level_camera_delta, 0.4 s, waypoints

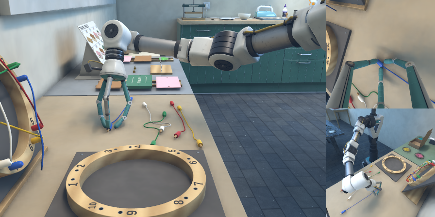R -167 369 929, -5 90 -42, 11 43 90, 23, tips 0 -18 200, 15 9 200, -15 10 199. Base. Camera 1145, 0 32 95, 100 0 0

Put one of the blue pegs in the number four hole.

R500502499500500500494t500502499i497497500m503497500 B500500500
